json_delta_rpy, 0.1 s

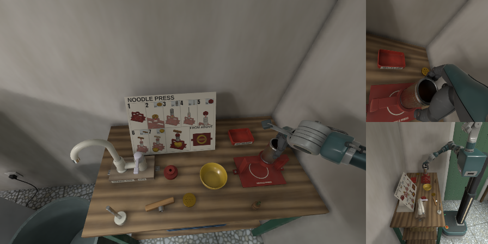R 450 -399 1001, -1 1 -100, 82 -57 -2, 66, tips 15 6 125, 24 87 126, 6 87 125, -10 40 65, -22 40 59. Base. Camera 129 -12 1543, 66 -5 -75, -7 -100 0

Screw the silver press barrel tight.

{"arm": {"position": {"x": 0.5, "y": 0.2, "z": -0.1}, "rotation": {"roll": 0.1, "pitch": -0.3, "yaw": 8.9}}}
